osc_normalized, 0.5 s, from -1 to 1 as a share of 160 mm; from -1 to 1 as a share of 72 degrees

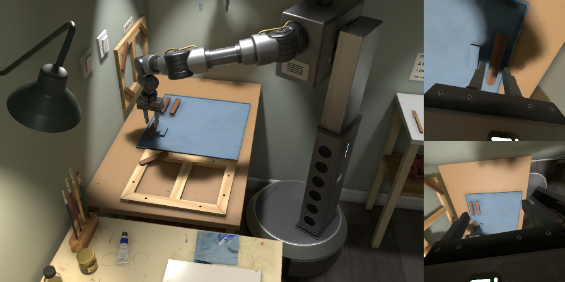R 571 30 451, 0 0 -100, -79 -61 0, 110. L 557 487 65, 0 0 -100, 89 46 0, 36. Base. Camera -615 1512 1163, 49 -61 -62, -78 -63 1

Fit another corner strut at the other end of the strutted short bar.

[0.000, 0.000, 0.000, 0.000, 0.000, 0.000, -1.00, 0.009, -0.003, -0.005, 0.000, 0.001, 0.006, 0.35, 0.000, 0.000, 0.000]
